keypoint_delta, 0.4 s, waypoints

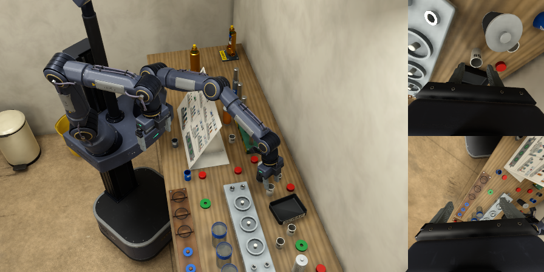R -187 982 916, 0 100 0, 65 0 76, 110. L 264 1337 972, 13 98 -16, 76 0 65, 52. Base. Camera 1416, -1 73 68, 100 2 0

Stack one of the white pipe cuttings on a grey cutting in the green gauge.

R500500500 L500530500469500476530500527
